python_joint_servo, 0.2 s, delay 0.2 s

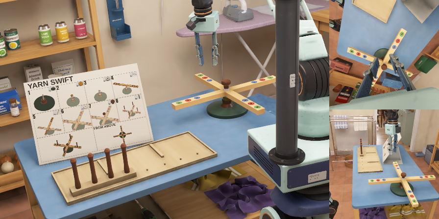R joints 1 38 20 75 -19 66 59, 622 96 1078, 8 -6 -99, 61 79 0, 40. Torso joints 411. Camera -1073 648 1677, 89 -19 -40, -25 -96 -9
arm.servo_j([0.022, 0.660, 0.352, 1.314, -0.323, 1.149, 1.035])
arm.gripper.move(0.040)
torso.move(0.411)

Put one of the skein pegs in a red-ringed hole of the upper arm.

arm.servo_j([0.010, 0.550, 0.422, 1.491, -0.360, 1.051, 0.865])
